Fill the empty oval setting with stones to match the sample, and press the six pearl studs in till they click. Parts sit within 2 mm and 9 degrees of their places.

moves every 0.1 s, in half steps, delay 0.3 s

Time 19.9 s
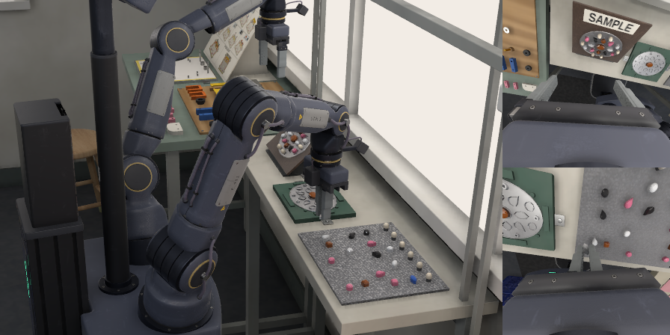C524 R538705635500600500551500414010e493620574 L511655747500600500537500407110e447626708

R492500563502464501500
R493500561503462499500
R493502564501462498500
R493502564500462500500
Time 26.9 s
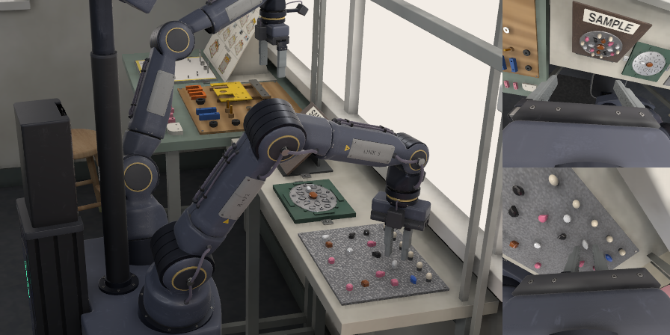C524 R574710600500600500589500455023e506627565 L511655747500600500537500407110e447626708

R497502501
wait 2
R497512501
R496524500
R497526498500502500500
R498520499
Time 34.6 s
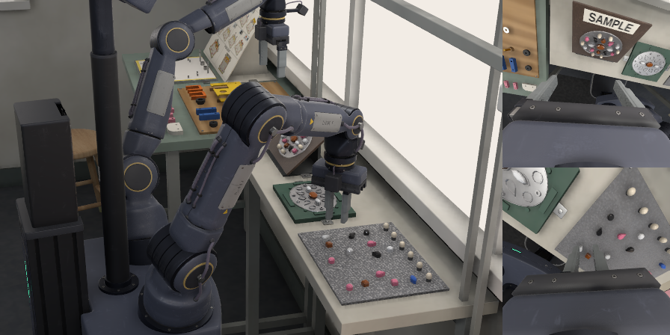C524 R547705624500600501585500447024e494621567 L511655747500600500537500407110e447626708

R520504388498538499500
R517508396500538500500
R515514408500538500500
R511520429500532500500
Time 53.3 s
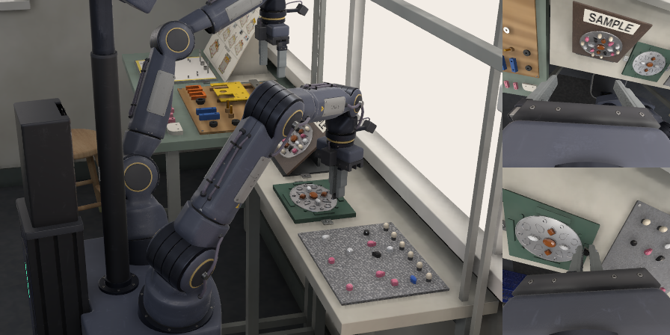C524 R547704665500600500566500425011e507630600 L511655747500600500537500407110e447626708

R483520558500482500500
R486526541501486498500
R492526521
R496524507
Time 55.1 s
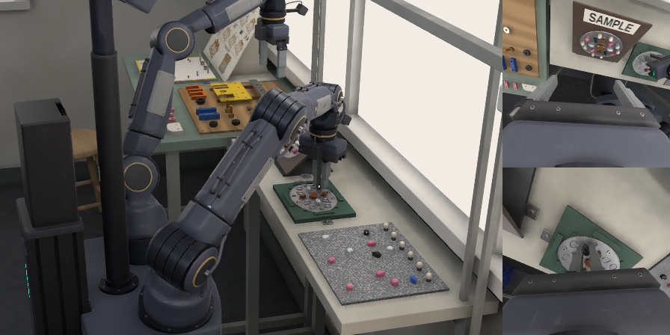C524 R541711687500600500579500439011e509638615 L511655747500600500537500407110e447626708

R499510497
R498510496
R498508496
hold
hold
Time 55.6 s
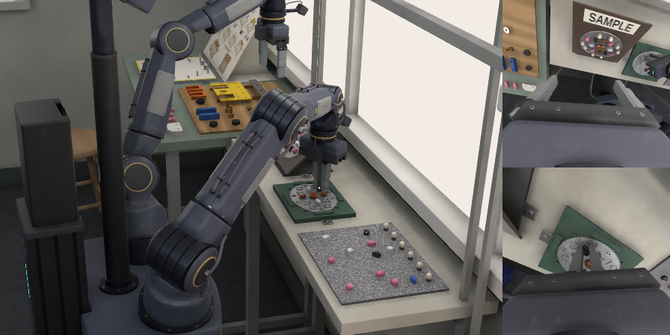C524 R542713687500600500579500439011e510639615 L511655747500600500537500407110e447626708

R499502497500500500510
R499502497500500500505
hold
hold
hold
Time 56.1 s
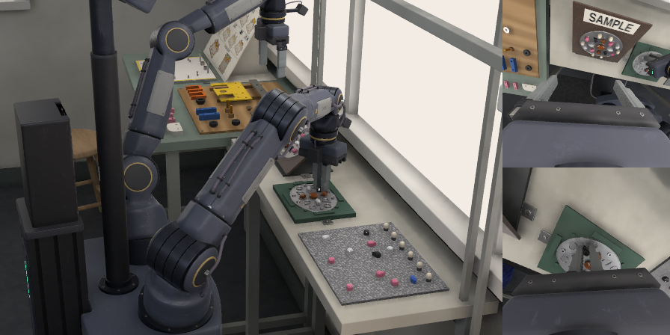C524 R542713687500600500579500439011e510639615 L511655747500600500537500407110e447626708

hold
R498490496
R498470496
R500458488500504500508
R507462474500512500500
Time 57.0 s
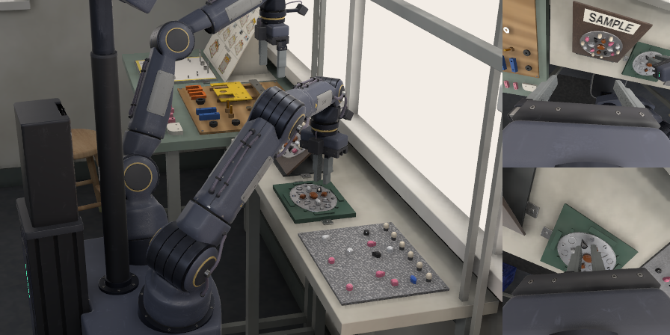C524 R543706683500600500575500434016e509635611 L511655747500600500537500407110e447626708

R533506405500530500500
R533506405500530500500
R533504405500530500500
R534506403500530500500
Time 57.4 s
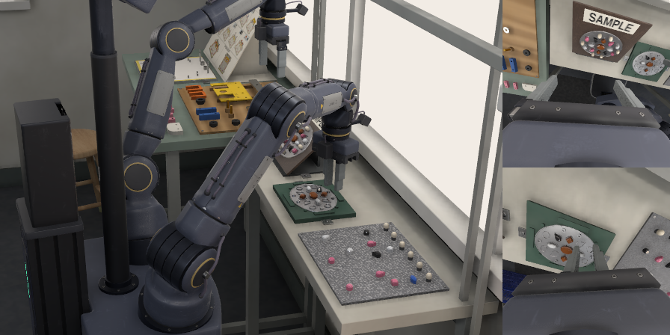C524 R549705666500600500560500420024e508630597 L511655747500600500537500407110e447626708

R534506403500528500500
R533506401500530500500
R531506408500530500500
R529512415498530499500
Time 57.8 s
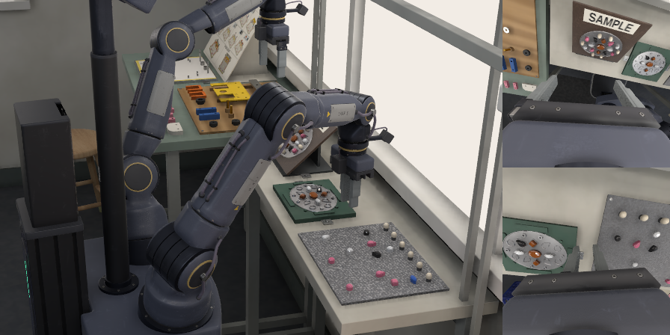C524 R556706649500600500543500410024e507627588 L511655747500600500537500407110e447626708

R524518430498526499500
R516522447500522500500
R509518466500516500500
hold
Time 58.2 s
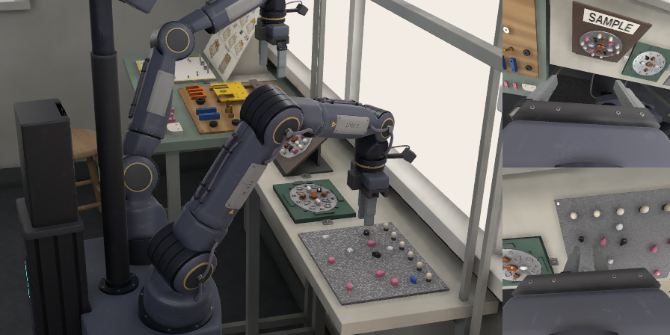C524 R563707630500600500523500403024e505625579 L511655747500600500537500407110e447626708

hold
hold
hold
hold
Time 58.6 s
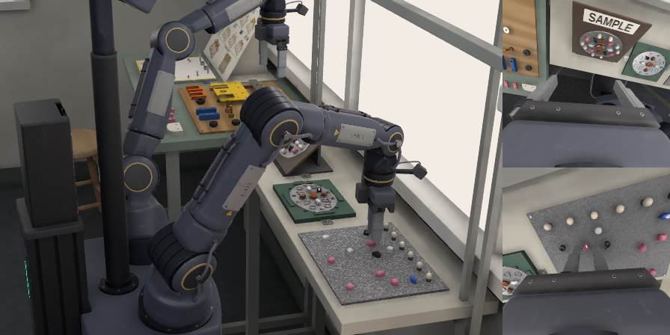C524 R566710622500600500511500401024e505625577 L511655747500600500537500407110e447626708

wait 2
R499512502500496500500
R500522504500492500500
R499526502
R498520499
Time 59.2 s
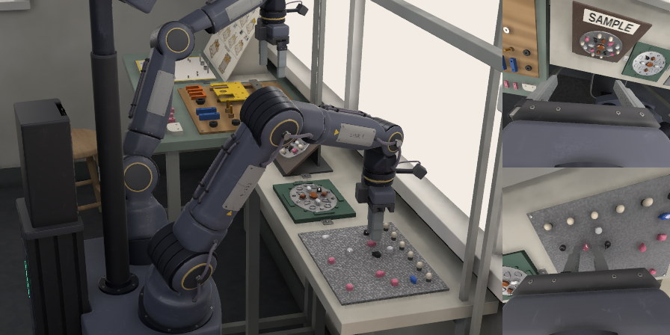C524 R566711622500600500511500401024e505625577 L511655747500600500537500407110e447626708

R497512498
hold
hold
R498500499500500500476
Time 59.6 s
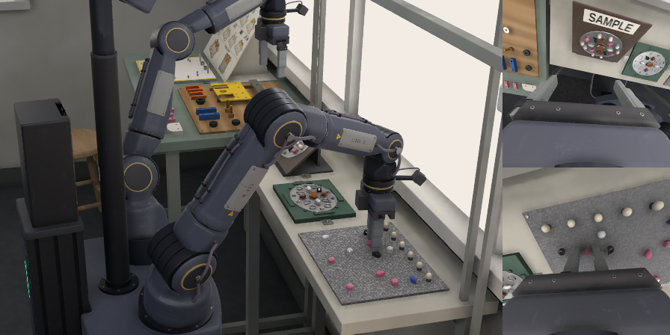C524 R566715623500600500515500401024e506626578 L511655747500600500537500407110e447626708

hold
hold
hold
hold
hold
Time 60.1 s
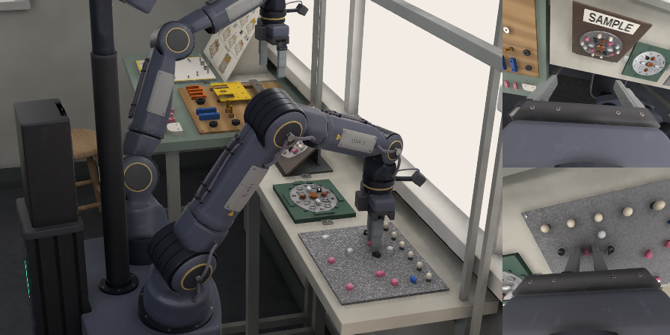C524 R566715623500600500515500401014e507626578 L511655747500600500537500407110e447626708

R498478499
R496456502
R488452519500508500500
R481460538500516500500
R473474563500524500500
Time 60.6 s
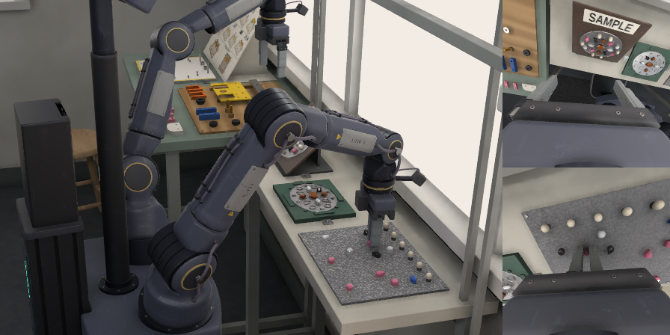C524 R566714623500600500515500401011e506626578 L511655747500600500537500407110e447626708

R464484581500528500500
R457494596500530500500
R456500602500530500500
R455502604500530500500
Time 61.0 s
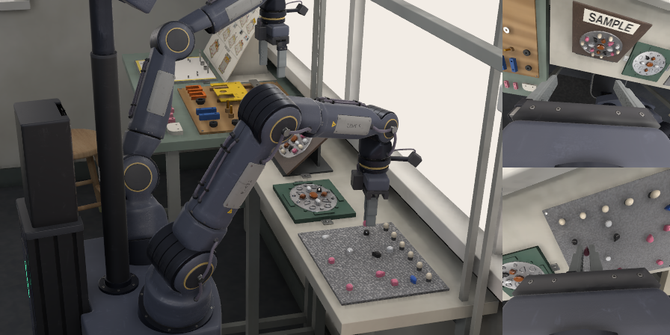C524 R562705633500600500502500400011e504625583 L511655747500600500537500407110e447626708

R456502602501528498500
R458508594503528499500
R461514586503528499500
R470520564500524500500
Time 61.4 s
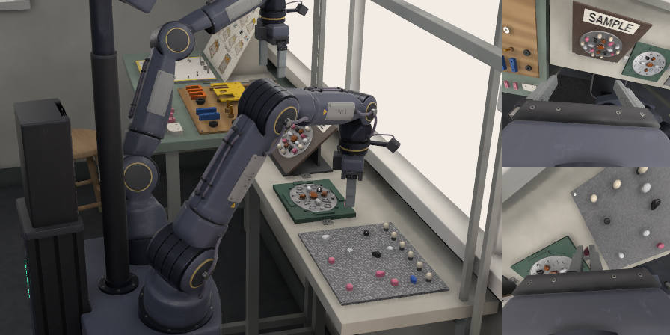C524 R553704654500600499480499402011e503627596 L511655747500600500537500407110e447626708

R478524547500520500500
R489526521
R495526504503504499500
R498516496
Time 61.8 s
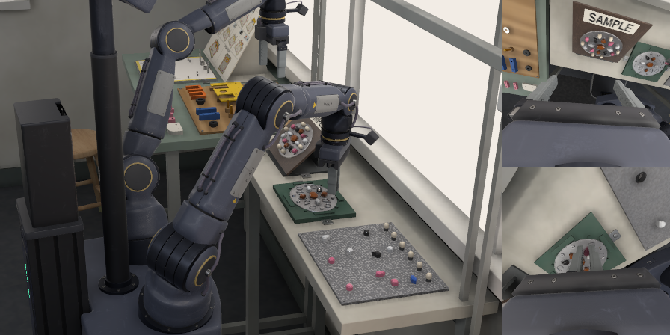C524 R546707670500600499464499407011e502629606 L511655747500600500537500407110e447626708

R499506497
hold
hold
hold
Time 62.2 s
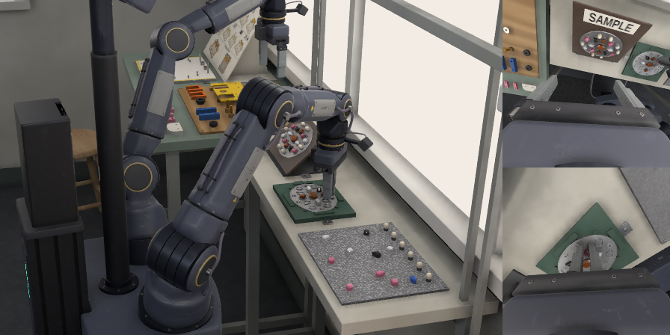C524 R545711673500600500459500409011e502630608 L511655747500600500537500407110e447626708

hold
R498500496
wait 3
R498504496
R498508496
R498510496
R499512497
hold
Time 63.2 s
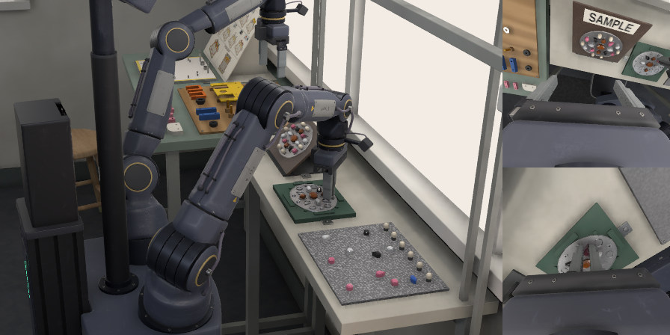C524 R545712673500600500459500409011e502630608 L511655747500600500537500407110e447626708

hold
hold
R499502497500500500510
R499502497500500500505
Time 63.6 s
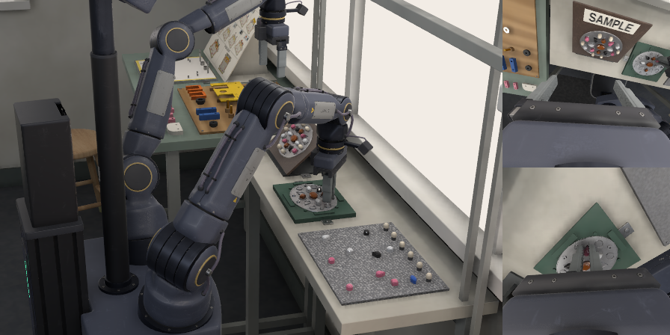C524 R545713672500600500459500409011e503631608 L511655747500600500537500407110e447626708

hold
hold
R498490499
R498470499
R500458488500502500509
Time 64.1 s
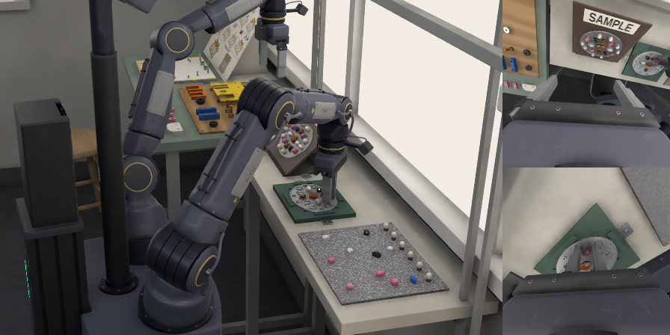C524 R545713672500600500459500409021e503631608 L511655747500600500537500407110e447626708

R506462468500504500500
R515474446500508500500
R523486425500510500500
R529494407500510500500e512490446
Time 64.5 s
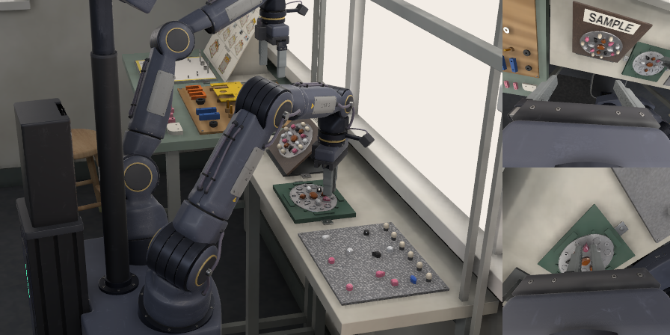C524 R546706670500600500458500409022e502629606 L511655747500600500537500407110e447626708

R531500397500510500500
R532504395498510499500
R533506393498510499500
R532508395500510500500
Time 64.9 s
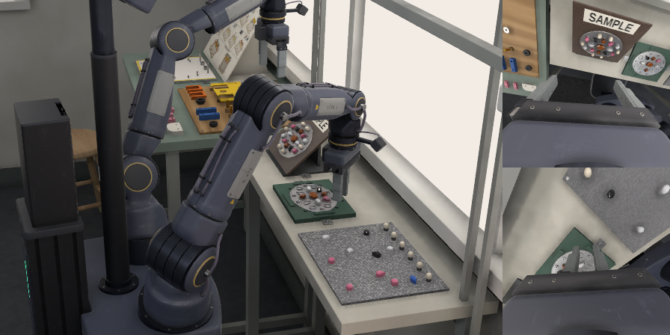C524 R551705655500600500452500412025e501626597 L511655747500600500537500407110e447626708

R532506395500510500500
R530508399500510500500
R527512406500510500500
R523518420500510500500
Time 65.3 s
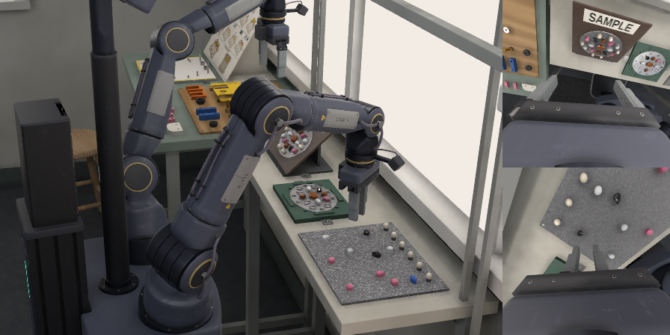C524 R558706633500600500446500416025e500623584 L511655747500600500537500407110e447626708

R518522441498508499500
R509520463
R503510483500502500500
hold
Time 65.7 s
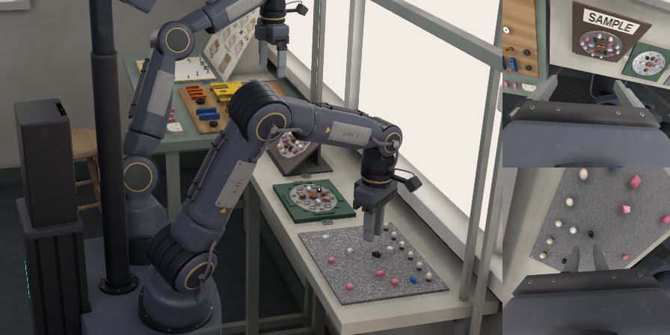C524 R565709614500600500440500420025e500623575 L511655747500600500537500407110e447626708

hold
hold
hold
hold
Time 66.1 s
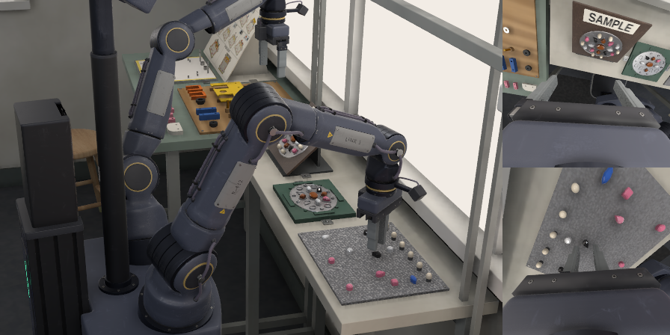C524 R565710611500600500439500421025e500623574 L511655747500600500537500407110e447626708

R496500502
hold
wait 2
R497514498500492500500
R497524498500484500500
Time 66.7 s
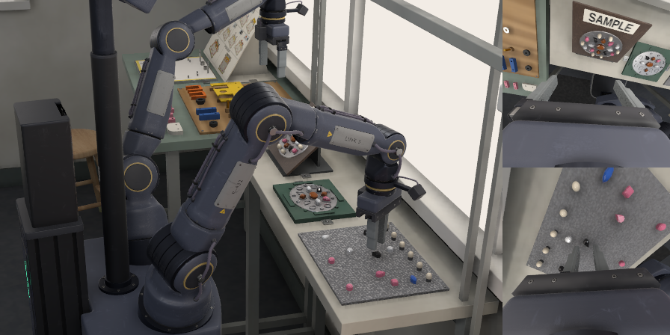C524 R565710612500600500439500421025e500623575 L511655747500600500537500407110e447626708

R497526498500486500500
R498520499
R498512499
hold
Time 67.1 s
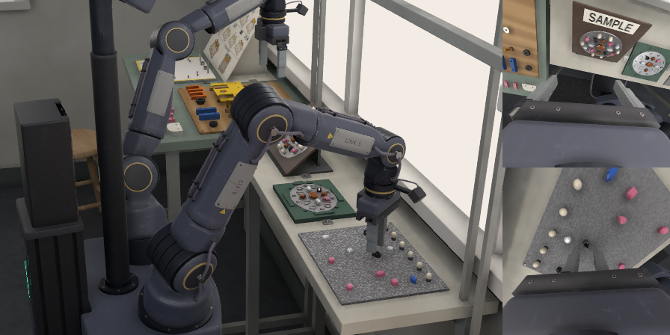C524 R565713612500600500443500418025e501623575 L511655747500600500537500407110e447626708

hold
R497500498500500500475
hold
hold
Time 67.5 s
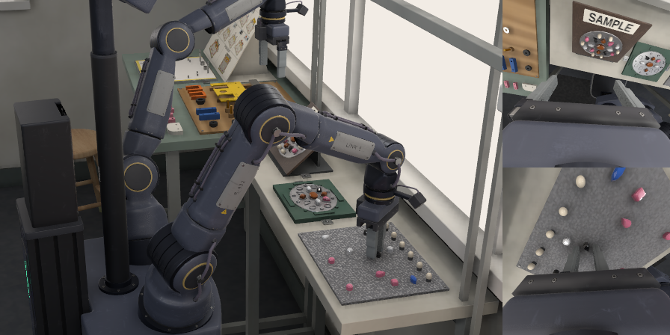C524 R565715612500600500446500416025e502624575 L511655747500600500537500407110e447626708

R498500499
hold
hold
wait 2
R498478499
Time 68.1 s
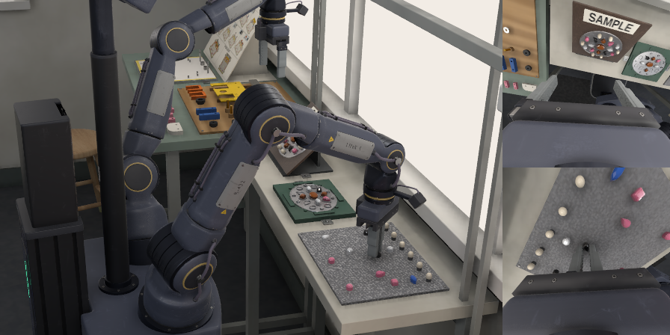C524 R565715612500600500446500416011e501624575 L511655747500600500537500407110e447626708

R497456501
R492450509500490500500
R485464521500478500500
R477476533500468500500
R471484543500462500500
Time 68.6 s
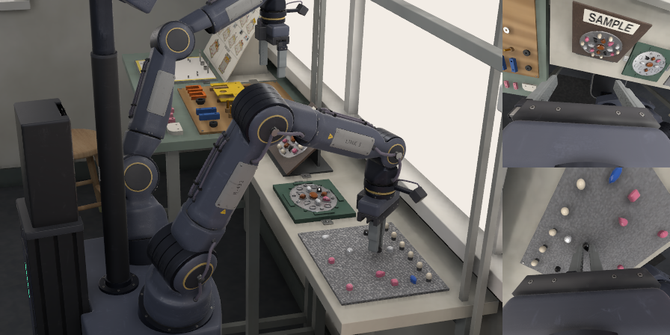C524 R565709612500600500446500416011e499622574 L511655747500600500537500407110e447626708

R467492550500462500500
R464498555500462500500
R463502557500460500500
R465502556500460500500
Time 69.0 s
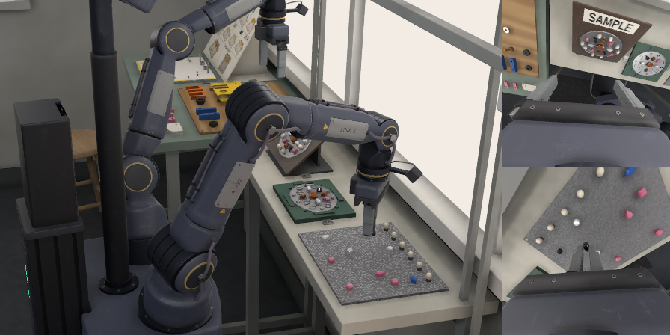C524 R560704620500600500468500405011e498622575 L511655747500600500537500407110e447626708

R465502556500460500500
R465500556500462500500
R463500557502462501500
R464502555502462501500
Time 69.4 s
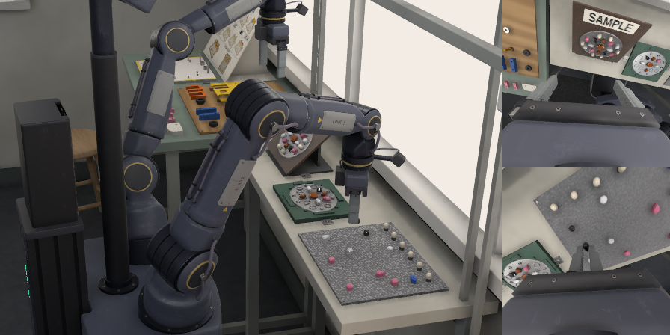C524 R553704632500600500496500400011e498622579 L511655747500600500537500407110e447626708

R463502557500460500500
R464500555501460498500
R464500555501460498500
R465502556502462501500
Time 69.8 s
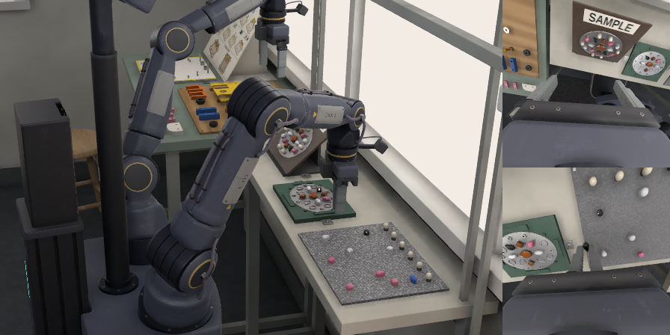C524 R546704644500600500524500403011e499623584 L511655747500600500537500407110e447626708

R465502556500462500500
R464502555500460500500
R467506550500462500500
R470514545500462500500
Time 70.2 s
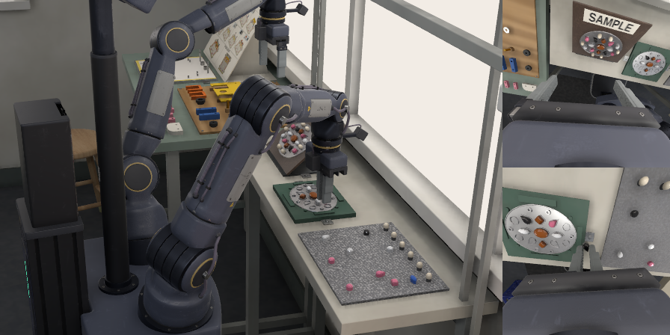C524 R540704654500600500548500412011e500624588 L511655747500600500537500407110e447626708

R476520535502468501500
R484524523502476501500
R491526511500486500500
R496526502
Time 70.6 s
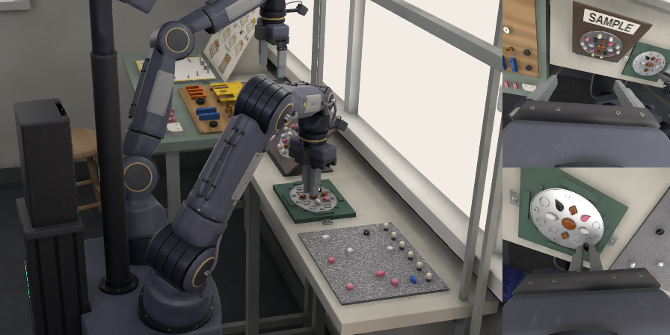C524 R532706667500600500573500432011e502626596 L511655747500600500537500407110e447626708

R498516499
hold
hold
hold
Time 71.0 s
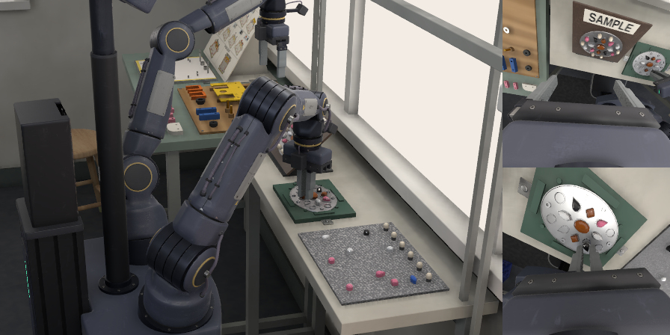C524 R531711669500600500579500438011e504627599 L511655747500600500537500407110e447626708

hold
R499500494
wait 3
R498504499
R498508499
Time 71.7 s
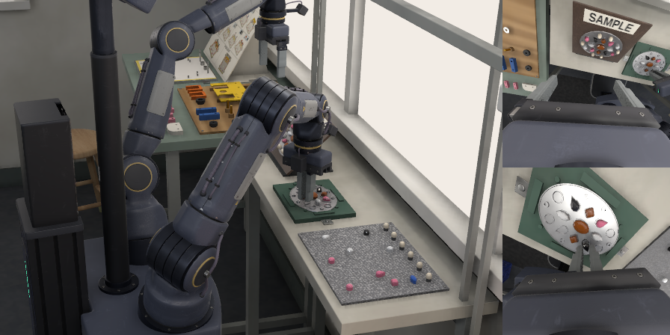C524 R531711669500600500578500438011e504627598 L511655747500600500537500407110e447626708

R498512499500498500500
R499512497
R499508497
hold
hold
